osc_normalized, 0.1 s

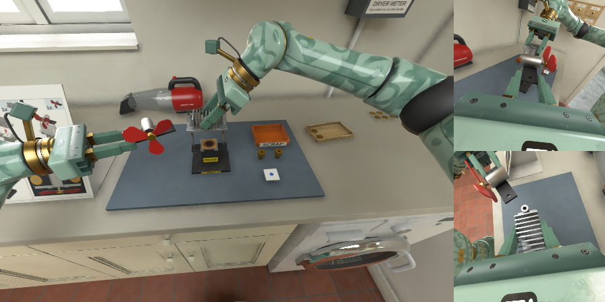R 518 18 1102, 0 66 -75, 100 0 0, 44. L 450 186 1100, 39 -91 -14, -92 -40 1, 32. Base. Head -5 46. Camera 155 -6 1353, 69 -6 -72, -8 -100 0

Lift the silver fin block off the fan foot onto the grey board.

[-0.065, -0.029, 0.055, 0.000, 0.000, 0.000, 0.39, 0.000, 0.000, 0.000, 0.000, 0.000, 0.000, 1.00, 0.000, 0.000, 0.000, 0.000, 0.000]
